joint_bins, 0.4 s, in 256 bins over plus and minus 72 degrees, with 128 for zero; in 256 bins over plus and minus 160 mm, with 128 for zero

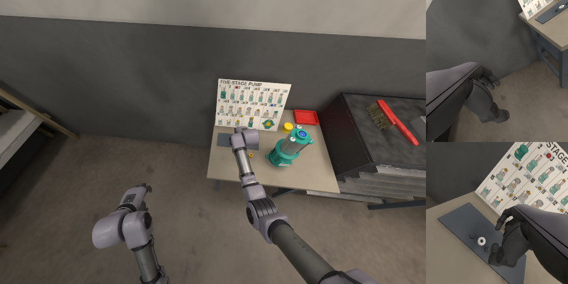R joints 28 -6 66 -11 -57 9, 644 -224 813, 0 0 -100, 100 -8 0, 17, tips 15 24 109, 23 69 110, 5 44 74, -11 40 66, -27 38 59. L joints -15 -8 140 -7 -88 -9, 346 262 915, -1 6 -100, -100 2 1, 59, tips 15 -10 125, 24 -84 126, 5 -84 125, -14 -85 122, -36 -84 109. Torso joints 478. Base. Camera 225 -9 1574, 48 -7 -87, -14 -99 0

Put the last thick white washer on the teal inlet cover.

128 127 124 123 131 134 46 128 128 128 128 128 128 128 128 128 128 128 128 128 128 128 128 128 128 128 128 128 159 128 128 128 128 128 128 128 128 128 128 128 128 128 128 128 128 128 128 128
